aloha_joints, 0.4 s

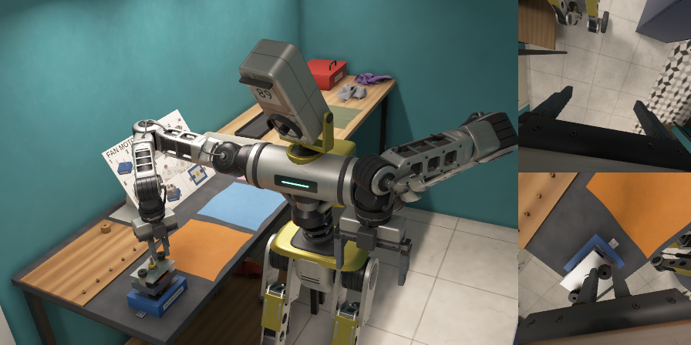R joints 36 97 -38 136 -87 85 164, 275 -343 129, 0 0 -100, -85 52 0, 24. L joints -16 134 36 107 133 -89 37, 364 270 335, 0 0 -100, 0 100 0, 110. Torso joints 430. Base. Camera 1119 472 970, -76 -44 -47, -46 88 -7
[-0.277, 2.330, 0.622, 1.869, 2.328, -1.552, 0.640, 1.00, 0.631, 1.691, -0.664, 2.377, -1.525, 1.483, 2.854, 0.22, 0.430, 0.000, 0.000, 0.000]

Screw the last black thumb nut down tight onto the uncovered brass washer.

[-0.276, 2.331, 0.623, 1.868, 2.329, -1.552, 0.640, 1.00, 0.630, 1.691, -0.663, 2.377, -1.525, 1.483, 2.862, 0.35, 0.431, 0.000, 0.000, 0.000]
